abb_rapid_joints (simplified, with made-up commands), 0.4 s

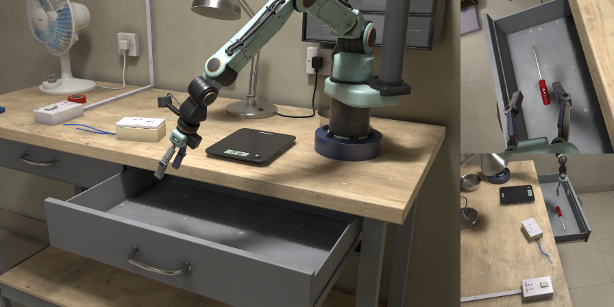R joints -37 61 -26 86 3 26 -111, 482 87 194, 32 -32 -89, -70 -71 0, 52. Camera 658 1141 617, -27 -90 -35, -96 29 0
MoveAbsJ [-37.1,61.0,-25.8,86.4,3.1,25.6,-110.9], v10, fine, tool0;
g_MoveTo 52.3;

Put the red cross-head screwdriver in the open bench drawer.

MoveAbsJ [-38.1,56.0,-27.4,87.7,2.8,29.2,-112.7], v100, fine, tool0;
